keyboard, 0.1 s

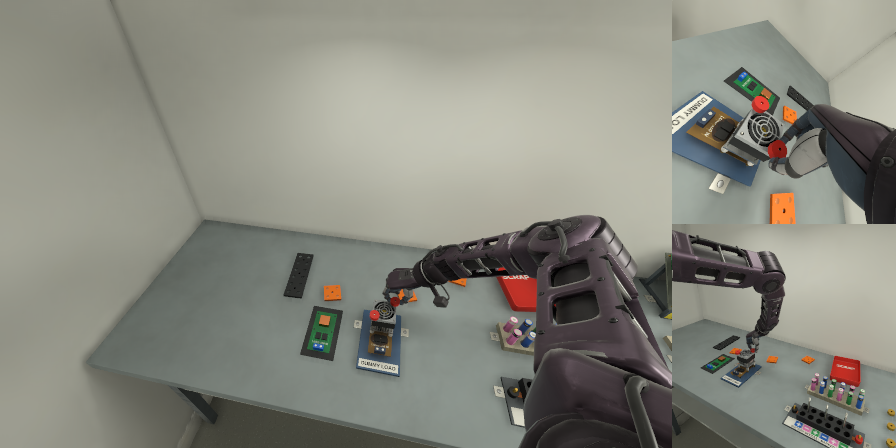R 155 649 432, 0 100 1, -95 -1 32, 11, tips 12 23 105, 13 55 105, 6 38 55, -8 35 49, -18 35 44. Base. Camera 758, 0 66 75, 100 0 0

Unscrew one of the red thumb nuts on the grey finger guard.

> q10 x3 thumb -1 -3 1 index 0 3 0
